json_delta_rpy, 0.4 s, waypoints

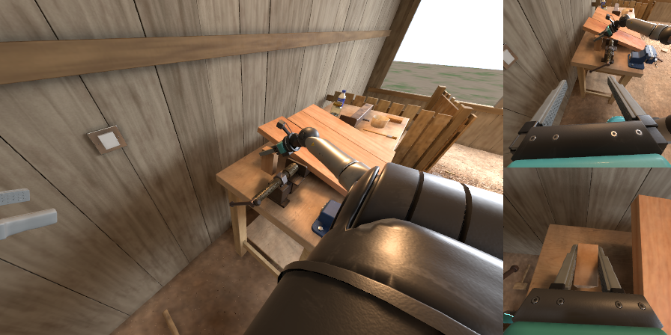R 446 -561 143, 79 0 -62, 0 -100 1, 34. L 371 36 392, 20 -83 -51, -96 -28 8, 80. Camera 68 -63 568, 52 -56 -64, -73 -68 0

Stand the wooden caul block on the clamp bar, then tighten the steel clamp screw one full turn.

{"right": {"position": {"x": -32.7, "y": -23.1, "z": 100.6}, "rotation": {"roll": 0.1, "pitch": 0.0, "yaw": -0.2}, "grip": 0.00}, "left": {"position": {"x": -0.1, "y": 0.2, "z": 0.0}}}
